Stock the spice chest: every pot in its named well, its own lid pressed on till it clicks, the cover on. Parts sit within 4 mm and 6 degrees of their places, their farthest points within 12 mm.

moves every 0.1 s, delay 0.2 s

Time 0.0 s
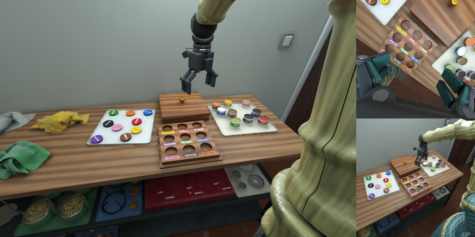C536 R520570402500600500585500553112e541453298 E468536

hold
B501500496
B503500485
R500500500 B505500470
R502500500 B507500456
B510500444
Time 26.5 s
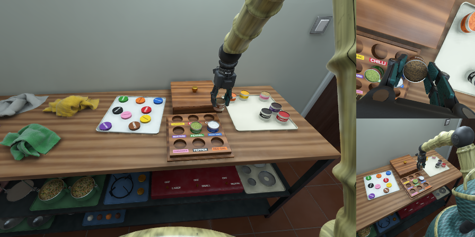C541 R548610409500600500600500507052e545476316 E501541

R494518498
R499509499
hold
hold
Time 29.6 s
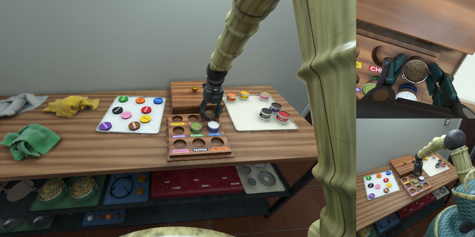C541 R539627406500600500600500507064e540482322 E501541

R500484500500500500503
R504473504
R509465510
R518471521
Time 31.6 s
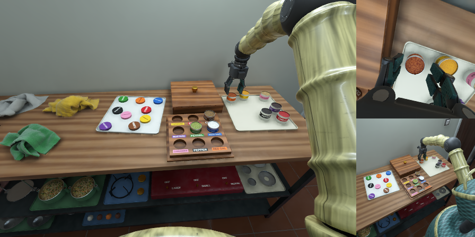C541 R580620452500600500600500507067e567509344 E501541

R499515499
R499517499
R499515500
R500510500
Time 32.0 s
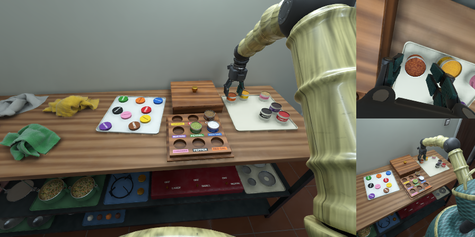C541 R580624452500600500600500507067e566510345 E501541

R500505500500500500477
R500502500
R499501499
hold
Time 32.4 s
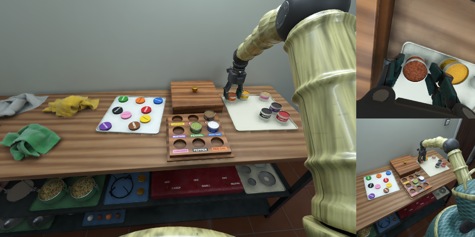C541 R580628452500600500600500507053e567513346 E501541

hold
R500501500
R500501500500500500490
R500499500
R499491499
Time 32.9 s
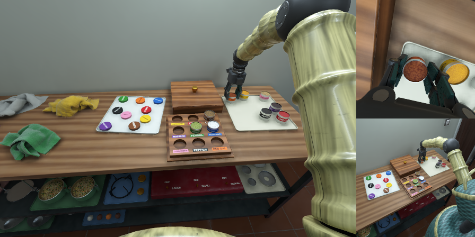C541 R580628452500600500600500507051e567513347 E501541

R498481496
R494469486
R489465475
R484469465
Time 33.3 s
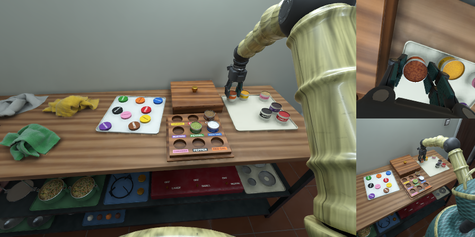C541 R579623450500600500600500507051e566510345 E501541

R481478457
R480487454
R479492452
R479495451e484469470
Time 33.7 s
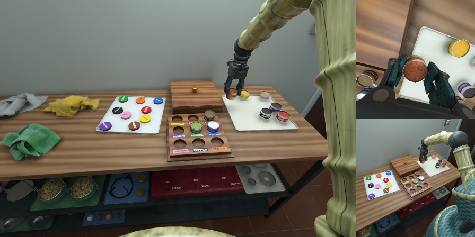C541 R572611434500600501600500507051e562493333 E501541

R478495451
R478496451
R478496451
R479496451
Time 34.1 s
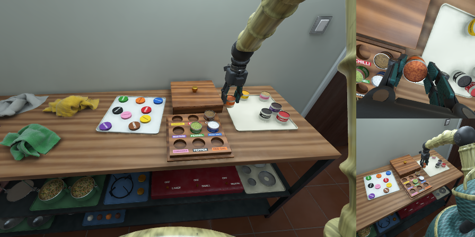C541 R563609413500600501600500507051e556479319 E501541

R479496452
R478496452
R478498451
R479502452
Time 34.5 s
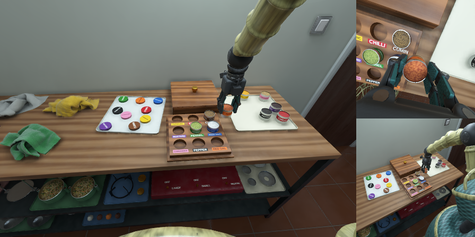C541 R554608392500600500600499507051e550468305 E501541

R480508454
R483519461
R486528471
R492527484
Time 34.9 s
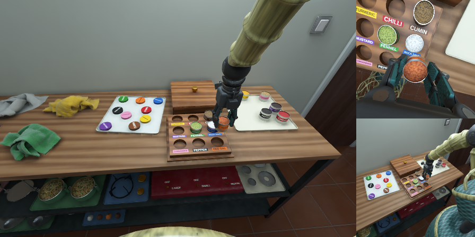C541 R545610371501600500600499507051e544461293 E501541

R497520494
R499510498
R500502499
hold
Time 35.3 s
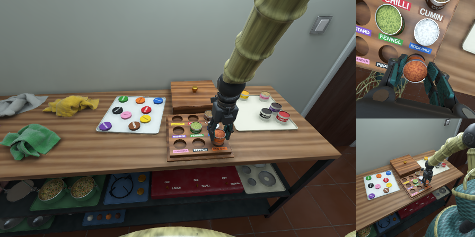C541 R542620365500600499600500507051e542463296 E501541

hold
hold
R500501501
R500503501
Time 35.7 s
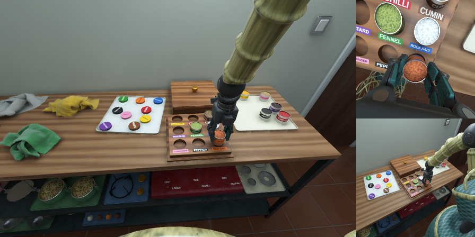C541 R542620365500600500600500507051e542463296 E501541

R501505501
R500505500
R500505500
R500505500
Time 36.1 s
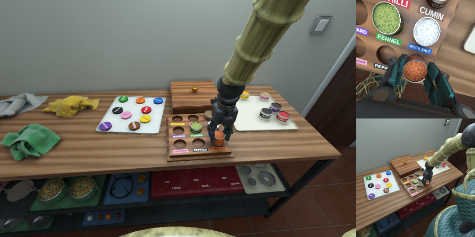C541 R542622365500600500600500507051e542464298 E501541

R500505500
R500505500
R499505500
R499505500
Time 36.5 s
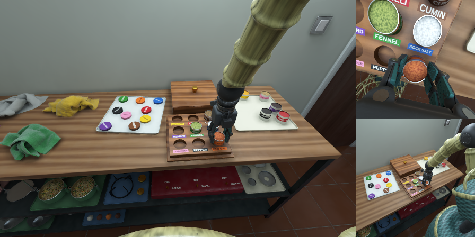C541 R542624365500600500600500507051e542465299 E501541

R500505500
R500505499
hold
R500500500
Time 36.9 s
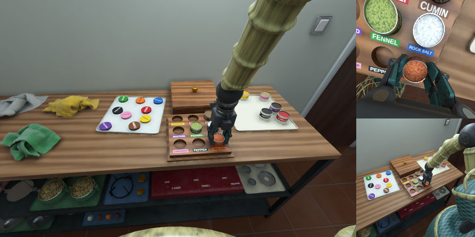C541 R542627365500600500600500507051e542466302 E501541

hold
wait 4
R500500499500500500513
hold
hold
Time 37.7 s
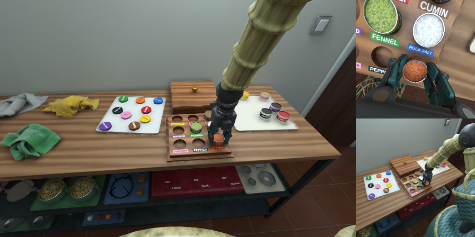C541 R542627365500600500600500507052e542466302 E501541

hold
R500495501
R500486500
R503476502500500500503
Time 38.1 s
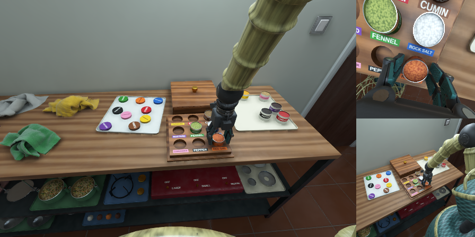C541 R542626365500600500600500507064e542466302 E501541

R510466506
R520468513500501500500
R532481521500502500500
R541494527500503500500
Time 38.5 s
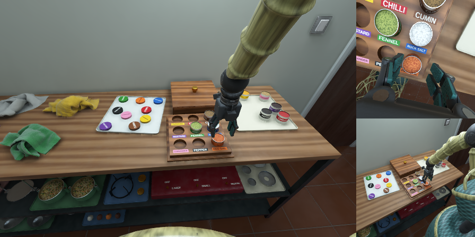C541 R545615367500600500600500507067e544462295 E501541

R544502529500503500500
R544503529500502500500
R543503528500502500500
R543504528501503499500
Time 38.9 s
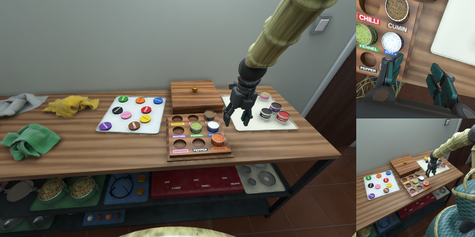C541 R563612379500600500600500503067e554463298 E501541

R544504529501503499500
R543504529500502499500
R543504528500502499500
R543504528501502500500
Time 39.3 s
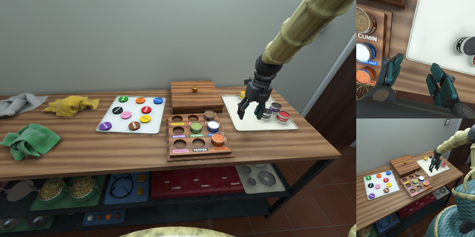C541 R583613391500600500600500499067e566469306 E501541

R543504528501503500500
R542505527
R539507526500502499500
R532509522
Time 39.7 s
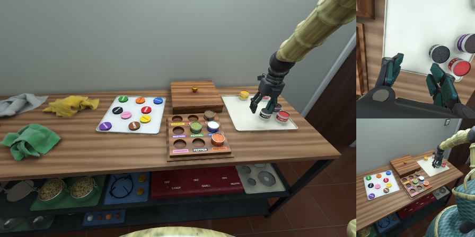C541 R602615404499600500600501495067e578477315 E501541

R521510514501501499500
R510508507
R503503502
hold
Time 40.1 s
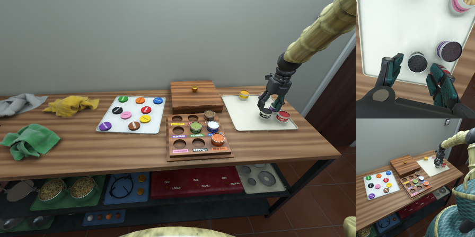C541 R614620411500600499600500494067e585486321 E501541

hold
R499500500
hold
hold
R499499500
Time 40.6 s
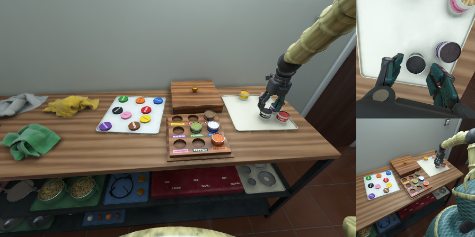C541 R615620412500600500600500494067e586487322 E501541

hold
R499499500
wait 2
R500507500
R500515501
R500518501
R500515501
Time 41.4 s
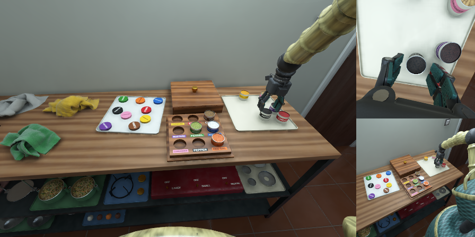C541 R615621412500600500600500494067e586487323 E501541

R500509500
R499505499500501500477
hold
R500501500500500500500
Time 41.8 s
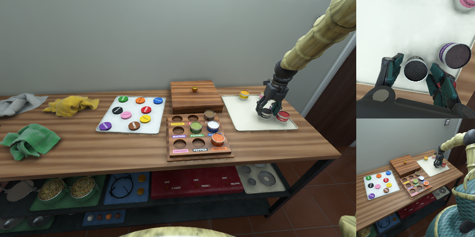C541 R615628412500600500600500494067e587490326 E501541

hold
hold
hold
hold
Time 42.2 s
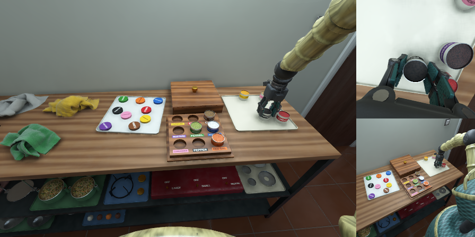C541 R615628412500600500600500493051e587491326 E501541

R499500500500500500490
hold
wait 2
R494493496
R485486492500499500500
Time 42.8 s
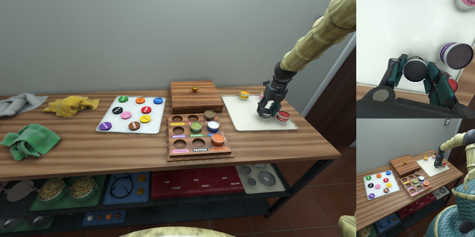C541 R615628412500600500600500493051e587491326 E501541

R472482485
R460482479500498500500
R454485476
R453488475499498500500
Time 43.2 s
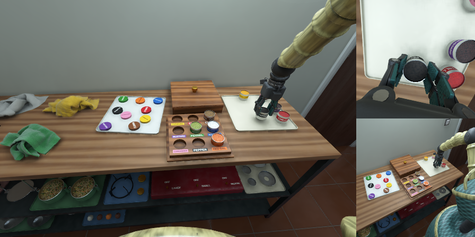C541 R606623408500600500600500494051e583486322 E501541

R452489474499498500500
R451490474499498501500
R450490474500498501500
R451490475500498500500
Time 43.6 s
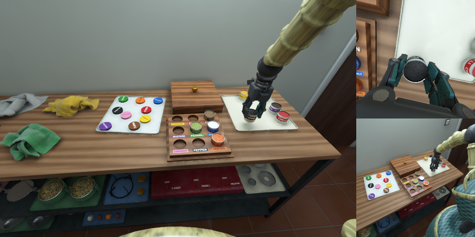C541 R585618397501600500600499497051e570475314 E501541

R451490475499498500500e468485480
R451490475499498501500e470486479
R452490474500498501500
R452490474500498501500
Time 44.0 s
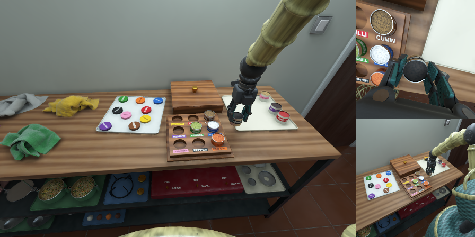C541 R563613385501600500600499500051e556468305 E501541

R451490475499498501500
R451491475499498501500
R451492475500497500500
R453497475
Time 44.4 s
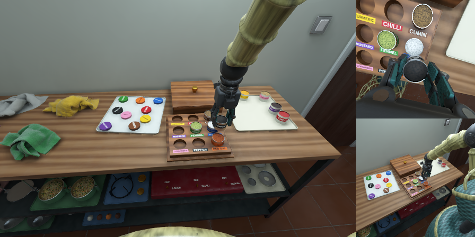C541 R542609374500600500600500503051e543462295 E501541

R461513480499498501500
R472528487
R486530495
R496523499
